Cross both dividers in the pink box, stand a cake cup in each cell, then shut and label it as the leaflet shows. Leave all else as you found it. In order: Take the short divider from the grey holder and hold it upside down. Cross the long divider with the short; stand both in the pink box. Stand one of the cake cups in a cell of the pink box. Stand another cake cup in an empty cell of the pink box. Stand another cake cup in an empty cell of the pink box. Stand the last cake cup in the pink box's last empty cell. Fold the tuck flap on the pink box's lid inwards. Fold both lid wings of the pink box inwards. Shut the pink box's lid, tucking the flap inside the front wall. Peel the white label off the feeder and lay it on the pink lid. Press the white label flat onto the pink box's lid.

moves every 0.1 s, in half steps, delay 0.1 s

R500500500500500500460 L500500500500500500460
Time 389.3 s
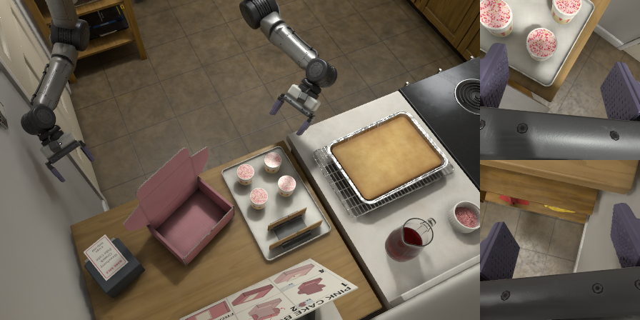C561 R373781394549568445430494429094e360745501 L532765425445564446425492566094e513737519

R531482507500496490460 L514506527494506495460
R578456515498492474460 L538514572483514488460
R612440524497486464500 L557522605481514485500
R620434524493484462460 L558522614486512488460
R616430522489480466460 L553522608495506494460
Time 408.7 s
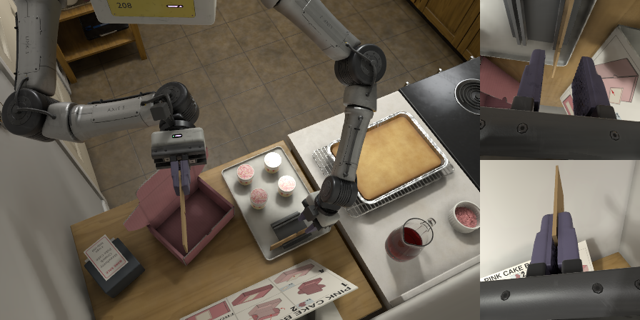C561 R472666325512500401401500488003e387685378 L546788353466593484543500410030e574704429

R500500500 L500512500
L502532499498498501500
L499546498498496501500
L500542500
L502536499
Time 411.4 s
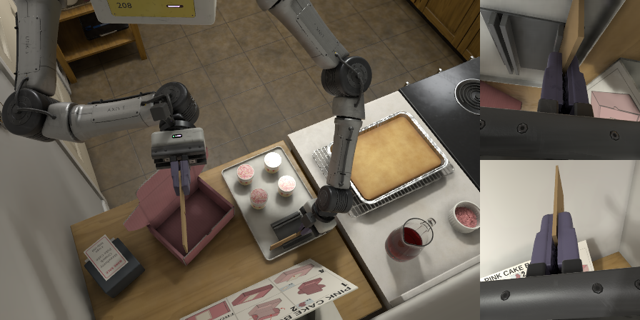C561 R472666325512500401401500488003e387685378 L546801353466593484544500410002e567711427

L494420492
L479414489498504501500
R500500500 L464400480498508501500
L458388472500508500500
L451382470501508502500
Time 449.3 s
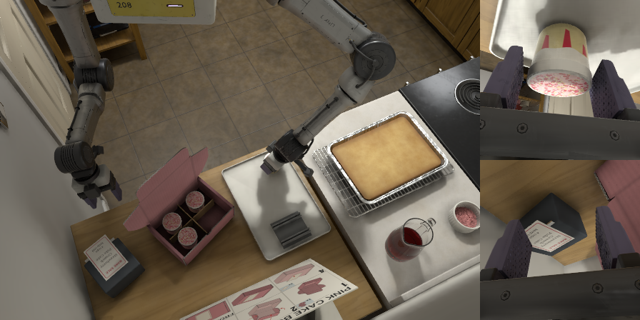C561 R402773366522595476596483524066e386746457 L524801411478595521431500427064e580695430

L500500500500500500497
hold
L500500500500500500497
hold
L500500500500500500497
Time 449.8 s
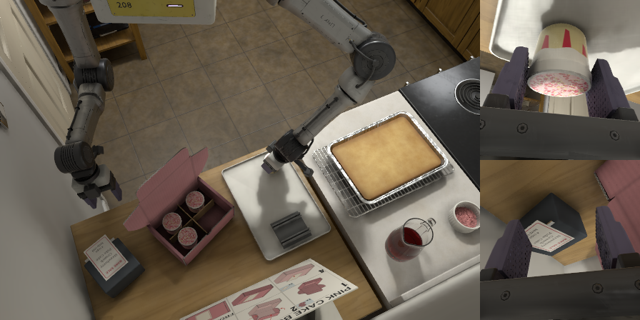C561 R402773366522595476596483524066e386746457 L524801411478595521431500427058e580695430

hold
L500498500500500500497
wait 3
L500462500
L499422498
L497408492
L484420482
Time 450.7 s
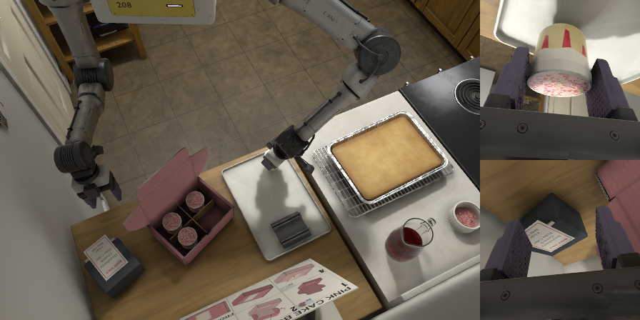C561 R402773367522595476596483524066e386746457 L524793411478595521431500427057e583691431

L454446457
L429472431e469520443
L411488415e451534424
L410492413
L410494413
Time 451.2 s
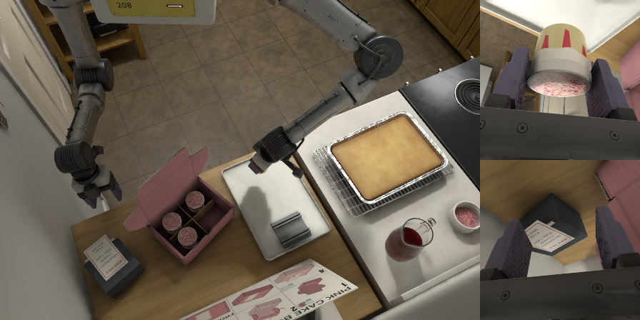C561 R402773366522595476596483524066e386746457 L511781398478595521431500427057e579690423

L408494412
L408496412
L410500413
L407502413
L415504419
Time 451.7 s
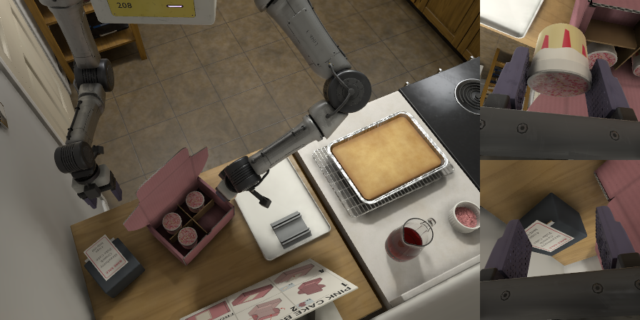C561 R402773366522595476596483524066e387746457 L486780375478595522431501427057e559699403

L447502448
L482500481
hold
hold
L501520502
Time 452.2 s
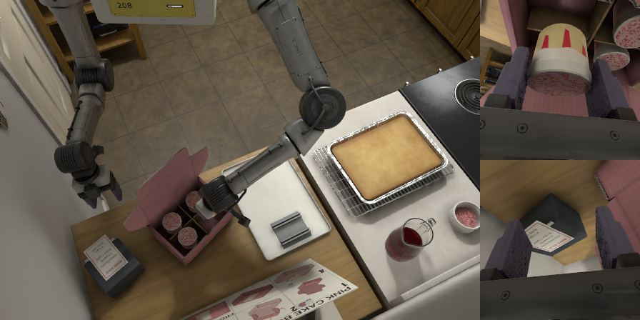C561 R402773367522595476596483524066e386746457 L474780364478595522431500427057e546702396

L501542502e486514501
L500558503e477522503
L499562498e474526505
L500562500
L501556502
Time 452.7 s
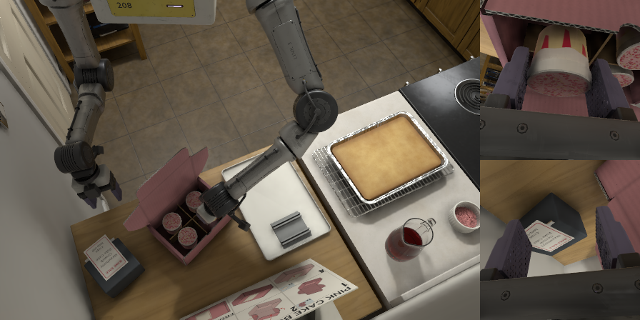C561 R402773366522595476596483524066e386746457 L474791364478595522431500427057e542707396

L500542500
L500530500500500500509
hold
hold
L500500500
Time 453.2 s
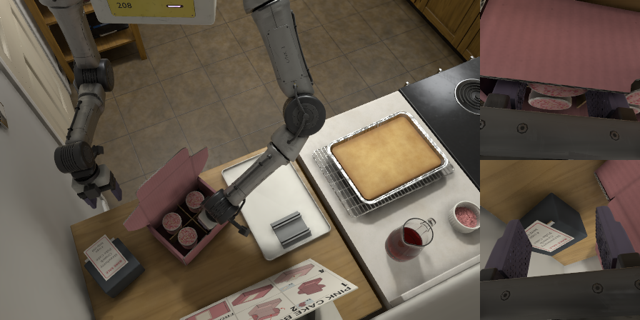C561 R402773367522595476596483524066e386746457 L474801365478595522431500427057e537712398

hold
L500500500
hold
hold
L500460500
L499420498498500501500
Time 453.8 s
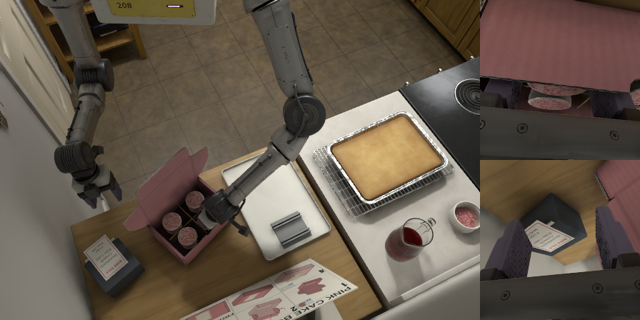C561 R402773367522595476596483524066e386746457 L474801365478595522431501427066e537712398

L494396495495498504500
R502498496500500500493 L484392495492496506500e541452488
R501494479 L471386492489494509500e537448486
R505486458 L465382487486494511500
R507482447500498500500 L462382487484494512500
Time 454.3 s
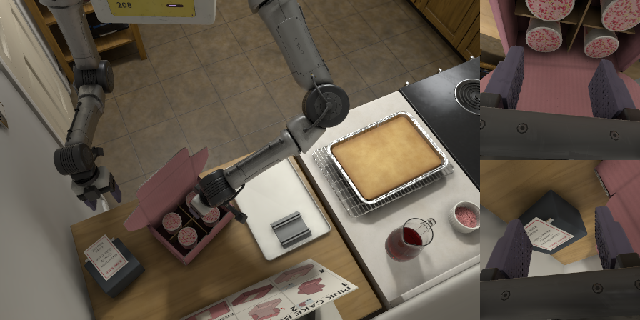C561 R403773364523595476596483524060e387746456 L470773363472595514434492426066e548700395

R507480447500498500493 L460382488483494513500
R506482449 L460382488483492513500
R506482449500500500493 L461382489484492512500
R506482449 L459392496486494511500
R505482451500498500496 L452408507489496511500
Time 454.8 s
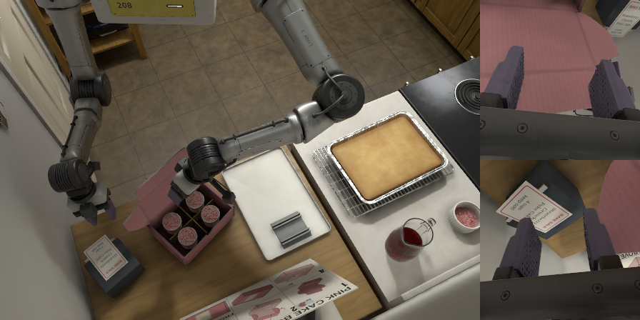C561 R404768350523595477595483525045e388743441 L460741360461592497441473424066e553690393

R504488469 L445440527493498508500
R501496489 L440472547
L442494553500500500500
L450504546
L470504526e477506490
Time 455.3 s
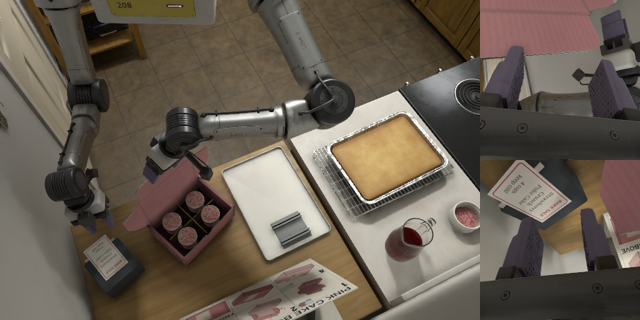C561 R405766344523595477595483526040e388741434 L445730370458590493443467425066e547689388

hold
L500500500
hold
hold
hold
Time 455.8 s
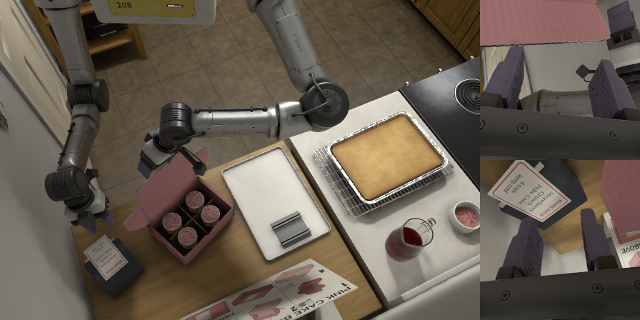C561 R405766344523595477595483526040e388741434 L443731372458590493443467425066e543690387

L503508498
L505516496
L505520496
L505518494
L510512490
L518508484
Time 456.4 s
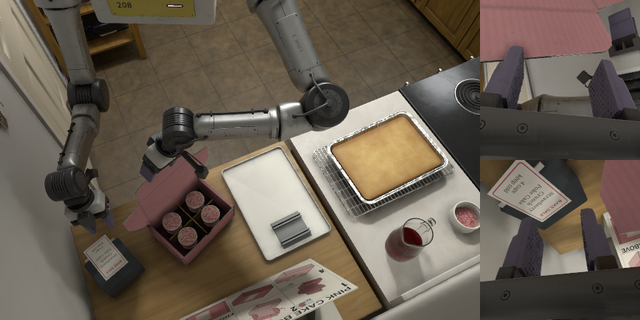C561 R405766344523595477595483526040e388741434 L444735371458590493443467425066e544692388

L526508478
L531510471
L532514470
L531518471
L528524474
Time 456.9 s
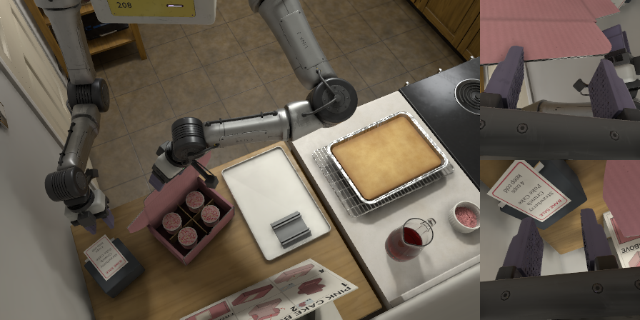C561 R405766344523595477595483526040e388741434 L451736365458590493443468425066e549690390

L521530478
L513538487
L505546494
L499558498
L499560498
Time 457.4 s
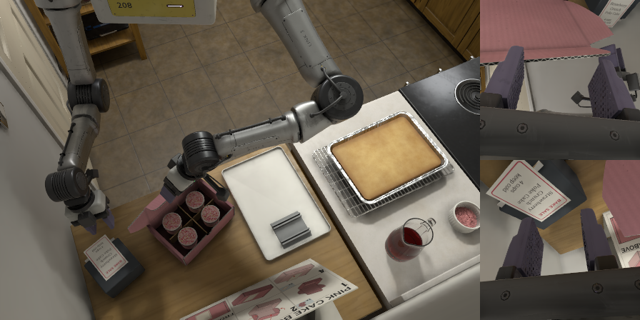C561 R405766344523595477595483526040e388741434 L456742360459591494442469425066e551691392

L498562501
L494564505
L484562512
L481558518
L479548519
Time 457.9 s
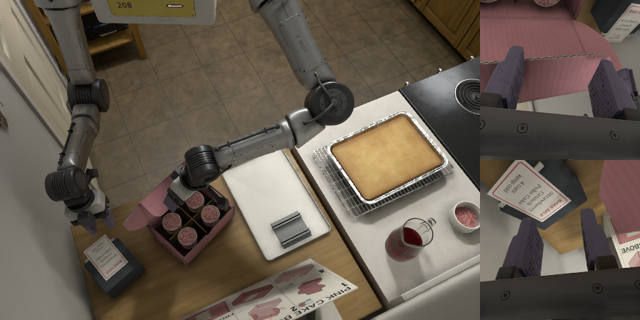C561 R405766344523595477595483526040e388741434 L455757361458590493443468425066e549698394

L479538519
L486522511
L494510505
hold
hold
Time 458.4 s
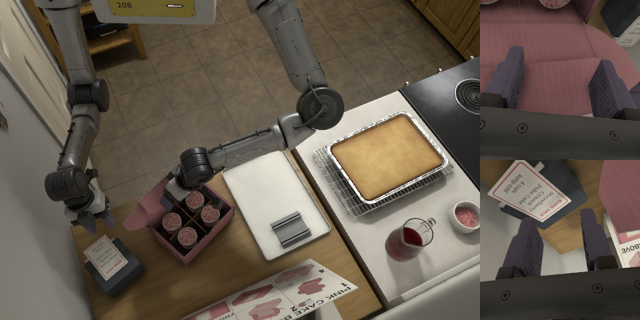C561 R405766344523595477595483526040e388741434 L452765364458590493443468425066e545703396

L511476491
L522450480
L527430479
L521424491500500500497e530454489
L519424511503496500500
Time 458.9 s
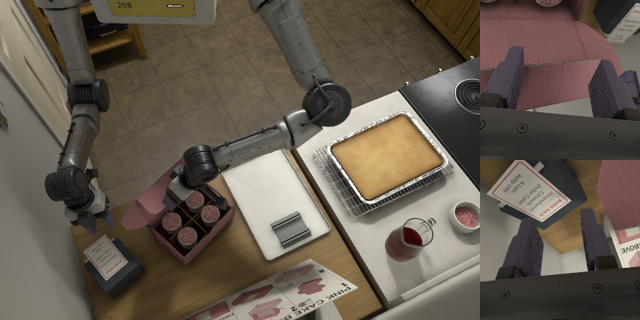C561 R405766344523595477595483526040e388741434 L455756361458590493443467425066e549698395

L519432531506492501500
L519462566511486501497
L521492595517478499500
L523510614523472500497
L522514620523470500500
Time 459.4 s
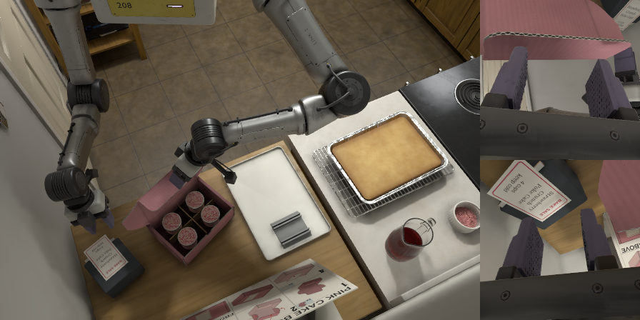C561 R405766344523595477595483526040e388741434 L461743374458591495451473417060e558693398

L523514621523470500497
L524516618523470500500
L524520613523472500497
L521526602521474501500
L518542582516480501497
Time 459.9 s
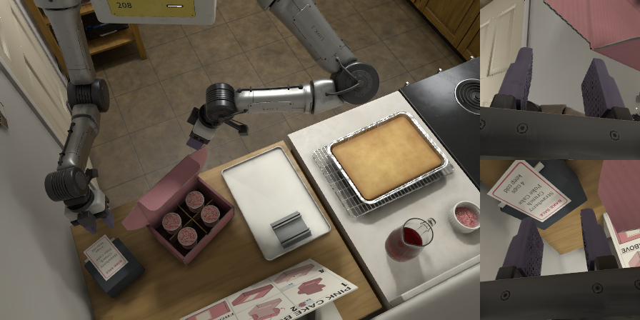C561 R405766344523595477595483526040e388741434 L467747405459591503476492403051e567699413

L518560559510488500500
L514576535504496499497
L512580519
L507554509
hold
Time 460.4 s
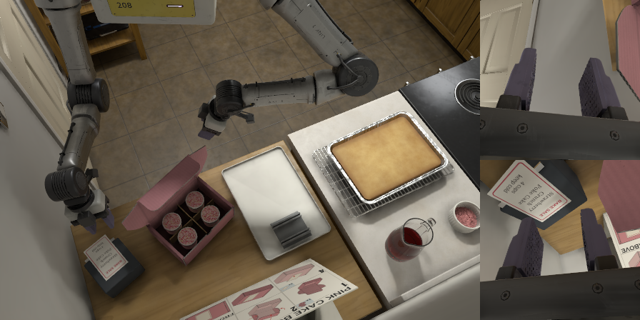C561 R405766344523595477595483526040e388741434 L471763419458591506486500401045e571706425

L502502499
hold
R501500502 L499500498
R510500500 L497500487500498500500
R522500498 L496500472
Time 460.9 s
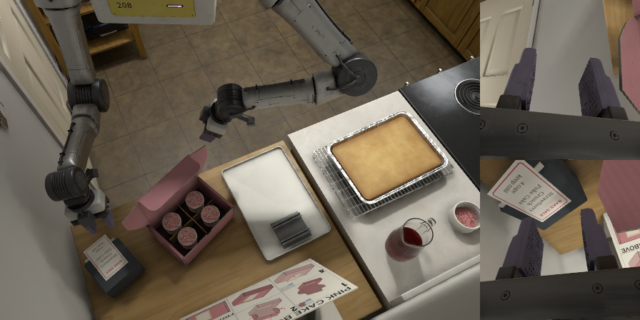C561 R405766344523595477595483526040e388741434 L472766419458591506486500401045e570706426

R527500499 L495498468e493492478
R527500502 L498498471
R526500495 L509500475
R526502485 L520502477
R528504478 L528504474
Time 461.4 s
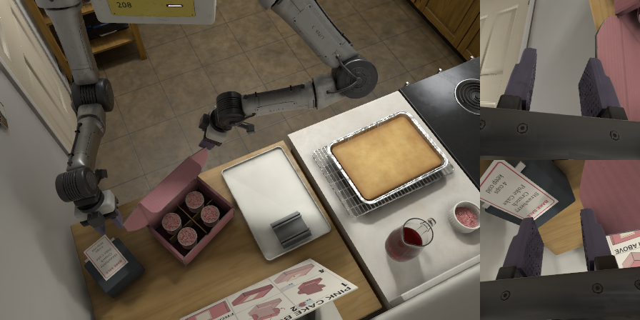C561 R412766343523595477595483526040e391740434 L472766412458591506487500401045e570704422

R530506479 L528506474
R529506482 L523506474
R529506485502498499500 L520506474
R535506490501496494500 L515506468
R541506494503496490500 L509502463
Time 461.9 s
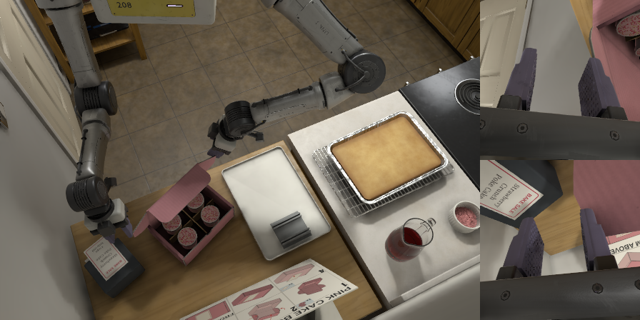C561 R418767338523595477595483526039e395738428 L479767405458591506487500401044e573700422

R544506501503492485500 L504502459498502501500
R541506504505490481500 L501502462500504503500
R538504506505488481500 L497500464500504500500
R533502507506488482500 L495496468500500500500
R528502506505490484500 L487496477500476500500
